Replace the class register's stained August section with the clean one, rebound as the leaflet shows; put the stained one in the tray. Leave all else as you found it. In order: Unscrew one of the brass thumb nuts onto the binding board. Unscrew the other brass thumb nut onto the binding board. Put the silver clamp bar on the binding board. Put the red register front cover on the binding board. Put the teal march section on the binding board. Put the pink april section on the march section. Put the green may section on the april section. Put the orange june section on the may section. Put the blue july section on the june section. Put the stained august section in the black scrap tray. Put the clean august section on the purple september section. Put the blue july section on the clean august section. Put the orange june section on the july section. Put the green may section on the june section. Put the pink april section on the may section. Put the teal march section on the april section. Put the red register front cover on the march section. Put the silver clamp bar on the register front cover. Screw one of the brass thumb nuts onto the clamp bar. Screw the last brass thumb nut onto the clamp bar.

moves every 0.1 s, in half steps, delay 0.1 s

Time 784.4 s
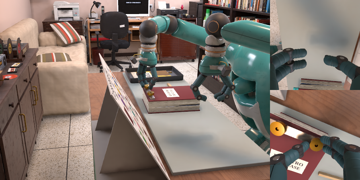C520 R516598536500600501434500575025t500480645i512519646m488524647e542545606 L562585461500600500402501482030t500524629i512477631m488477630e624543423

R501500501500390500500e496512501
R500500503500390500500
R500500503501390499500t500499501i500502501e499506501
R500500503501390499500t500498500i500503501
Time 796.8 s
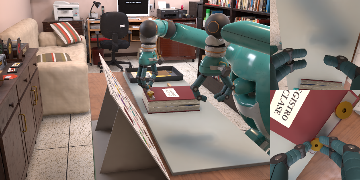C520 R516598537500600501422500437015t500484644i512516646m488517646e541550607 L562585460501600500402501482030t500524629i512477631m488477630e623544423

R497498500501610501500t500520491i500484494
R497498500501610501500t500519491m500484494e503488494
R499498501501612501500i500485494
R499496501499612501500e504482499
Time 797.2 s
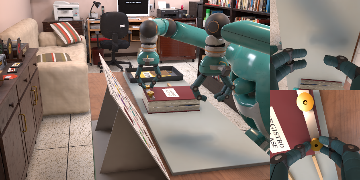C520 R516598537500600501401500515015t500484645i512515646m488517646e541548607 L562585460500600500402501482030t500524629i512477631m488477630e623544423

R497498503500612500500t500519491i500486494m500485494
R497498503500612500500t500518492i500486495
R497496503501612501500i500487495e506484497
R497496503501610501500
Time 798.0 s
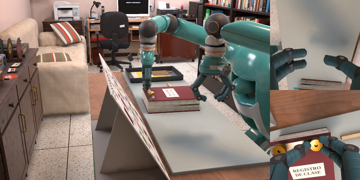C520 R515598536500600500500500600015t500483645i512515646m488517646e543543606 L562585461501600500402501483030t500524629i512477631m488477630e623544423

Ri500488496m500487495
Rt500513495i500491497m500490497
Rt500505498i500497499m500496499
Rt500499500i500501500m500501500
R500496500t500498500i500502500m500502500
R500496500t500498500i500504500m500503500
Rt500497500i500504500m500504500
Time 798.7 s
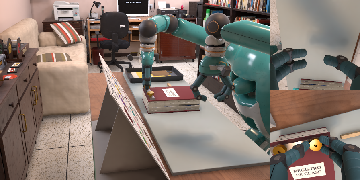C520 R515597537500600500502500600020t500481646i512517646m488519647e543543606 L562585461501600500402501482030t500524629i512477631m488477630e623544423

Rt500493500i500508500m500506500
Rt500494500
R500498500m500504500
R500490500t500490500i500511500m500511500
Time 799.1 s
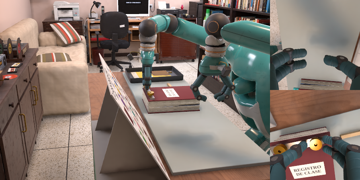C520 R515597537500600500502500600030t500476646i512522646m488523647e543543606 L562585461501600500402501482030t500524629i512477631m488477630e623544423

R500482500t500487500i500513500m500513500
R500474500
R503464503500496500500e510478502
R513450518500488500500
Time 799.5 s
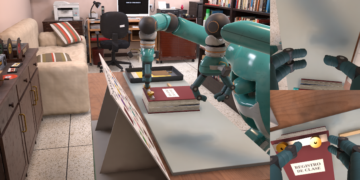C520 R515594537500600500502500600053t500465646i512534646m488534647e543542606 L562585461501600500402501482030t500524629i512477631m488477630e623544423

R522446534500478500500
R530462545500468500500
R536482551501464499500
R538490554501462499500
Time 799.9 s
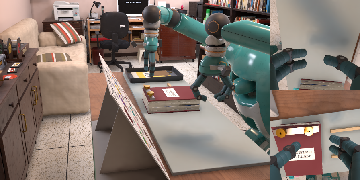C520 R520584543499600500486500599059t500461646i512537646m488537647e546537613 L562585461501600500402501482030t500524629i512477631m488477631e623544423

R537490556501462499500
R537490556499462499500
R537492556500462497500
R537492556501462499500
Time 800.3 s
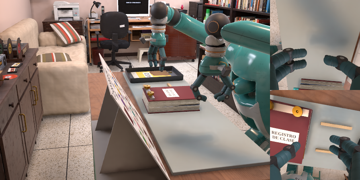C520 R528581555499600500458500591059t500461646i512537646m488538647e548537626 L562585461501600500402501482030t500524629i512477631m488477630e623544423

R537490553501462499500
R537490553500462500500e524498554
R535490554500464500500
R534490553500466497500
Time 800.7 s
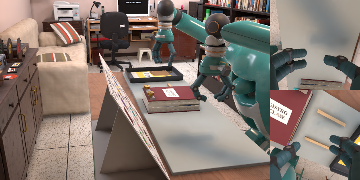C520 R536579567499600500434499575059t500461646i512537646m488538647e553537639 L562585461501600500402501482030t500524629i512477631m488477630e623544423

R530492545500470497500
R522496534501478499500
R513496521501484499500
R507498507
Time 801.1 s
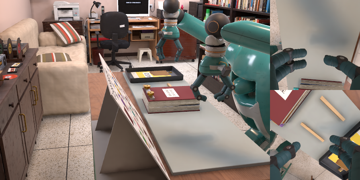C520 R543578577499600500419499558059t500461646i512537646m488538647e558538648 L562585461501600500402501482030t500524629i512477631m488477630e623544423

hold
R500500500
hold
hold
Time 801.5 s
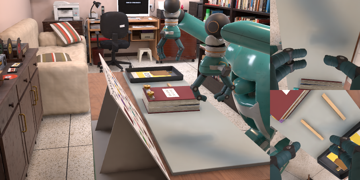C520 R544578578500600501417500555059t500461646i512537646m488538647e558539649 L562585461501600500402501482030t500524629i512477631m488477630e623544423

hold
hold
hold
hold
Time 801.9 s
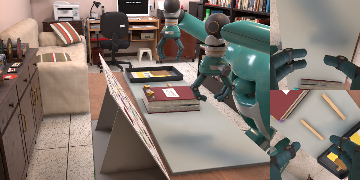C520 R544578578500600501417500556059t500461646i512537646m488538647e558539649 L562585461501600500402501482030t500524629i512477631m488477631e623544423

hold
hold
hold
hold
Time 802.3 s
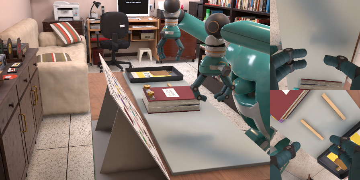C520 R544578578500600501417500556059t500461646i512537646m488538647e558539649 L562585461501600500402501482030t500524629i512477631m488477630e623544423

done
